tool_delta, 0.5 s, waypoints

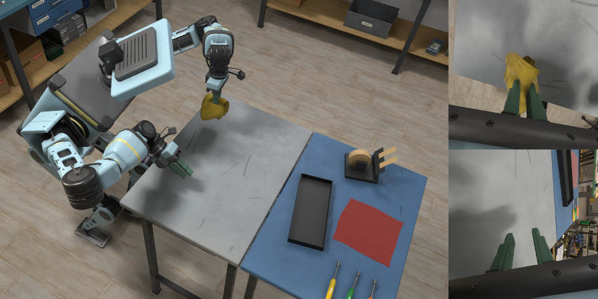R -64 1164 910, 72 63 -28, 59 -77 -24, 30. L 36 1081 1210, 0 100 -1, -36 -1 -93, 11. Base. Camera 2061, 5 75 66, 100 -6 0

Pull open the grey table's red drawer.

R500500499500500500500 L499500499500500500495 B356508462
